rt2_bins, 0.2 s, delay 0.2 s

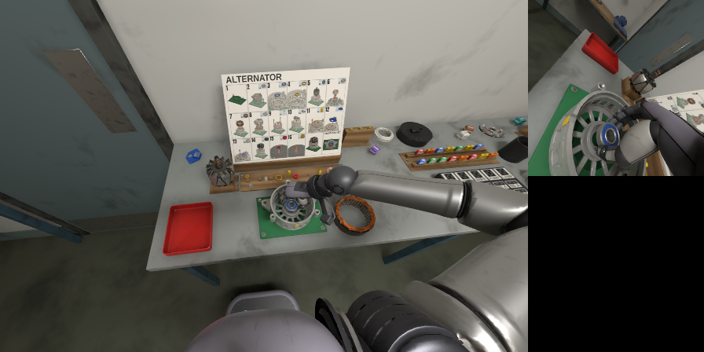R 391 -123 73, 0 0 -100, 49 87 0, 33, tips 13 16 104, 20 61 106, 5 62 106, -8 37 47. Base. Head -6 54. Camera 123 -9 616, 58 -6 -81, -10 -100 0

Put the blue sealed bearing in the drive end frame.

0 128 128 125 128 128 128 197 128 128 128 128 128 128 128 128 128 128 128 128 128 128 128 128 128
